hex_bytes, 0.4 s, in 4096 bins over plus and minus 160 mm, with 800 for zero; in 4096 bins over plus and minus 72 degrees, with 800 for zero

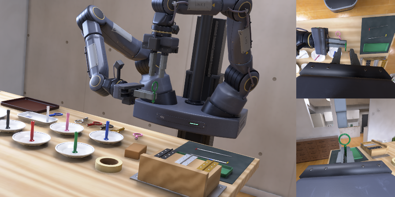R 45 271 1313, 80 -4 -59, -59 0 -80, 6. L 51 193 1309, 0 100 0, 80 0 -59, 26. Camera 1223, 3 21 98, 99 -12 0

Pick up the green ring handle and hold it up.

800800801800800800FFF7FB7FF909800800800D10
